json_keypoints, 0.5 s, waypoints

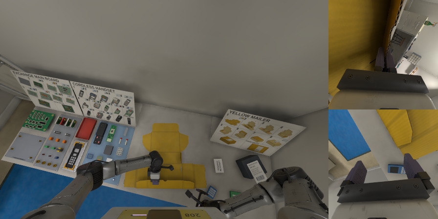R -12 -179 111, -2 20 -98, 90 -43 -10, 94. L 71 54 38, -78 1 -63, -63 1 78, 3. Base. Head 0 69. Camera 216 0 920, 36 0 -93, 0 -100 0
{"right": {"points": [-9.1, -202.5, 228.2, -62.5, -154.4, 116.5, 39.5, -203.6, 104.6]}, "left": {"points": [164.8, 52.7, 113.6, 64.2, 54.4, 47.2, 78.5, 54.2, 29.4]}, "base": [0.0, 0.0, 0.000], "head": [0.001, 1.199]}

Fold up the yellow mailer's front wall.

{"right": {"points": [-62.4, -198.2, 201.2, -119.2, -174.8, 83.4, -5.7, -183.7, 81.9]}, "left": {"points": [179.7, 52.3, 91.0, 71.0, 54.0, 39.2, 81.4, 53.9, 21.5]}, "base": [0.0, -0.1, 0.000], "head": [0.003, 1.197]}
